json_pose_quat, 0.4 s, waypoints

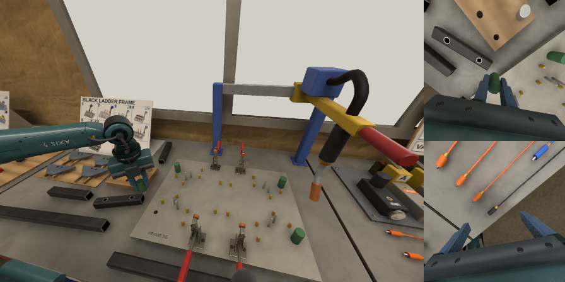R 192 -496 73, 1 0 -100, -50 -87 0, 110. L 387 311 85, 0 0 -100, 61 -79 0, 23. Base. Camera 117 17 464, 83 16 -54, 19 -98 0
{"right": {"position": [0.192, -0.496, 0.073], "rotation": [0.001, -0.966, 0.257, -0.005], "gripper": 0.110}, "left": {"position": [0.387, 0.311, 0.085], "rotation": [0.002, 0.947, 0.322, 0.002], "gripper": 0.023}, "base": [0.000, 0.000, 0.000]}

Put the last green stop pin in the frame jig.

{"right": {"position": [0.193, -0.496, 0.072]}, "left": {"position": [0.344, 0.250, 0.075], "rotation": [0.002, 0.954, 0.301, -0.006], "gripper": 0.013}}
